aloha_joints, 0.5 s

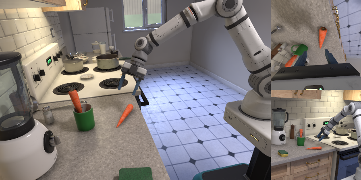R joints 21 29 93 42 46 63, 691 -122 120, 47 34 -82, -85 41 -32, 62. Torso joints 472. Camera 774 594 452, -15 -89 -42, -98 19 -5
[0.360, 0.505, 1.616, 0.741, 0.795, 1.102, 0.56, 0.472]

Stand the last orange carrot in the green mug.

[0.409, 0.570, 1.629, 0.787, 0.866, 1.439, 0.56, 0.472]
